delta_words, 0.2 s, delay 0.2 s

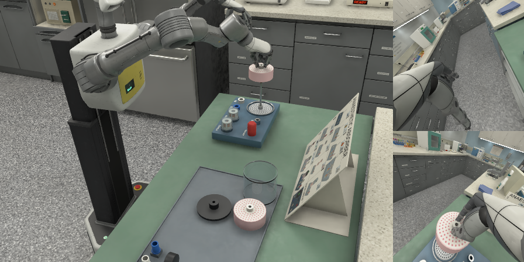R 224 700 1492, 5 95 30, 99 0 -17, 6, tips 16 35 134, 17 65 136, 7 49 68, -11 46 60. L 153 680 1890, -1 100 0, -100 -1 -5, 104, tips 9 10 133, 25 -112 135, 7 -113 135, -11 -113 131. Base. Camera 954, -4 56 83, 100 7 0

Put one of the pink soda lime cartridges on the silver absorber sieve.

R right 2 down 7 near 4 close 6t505519493i503481493m500500500r500500500 L right 0 B500500500
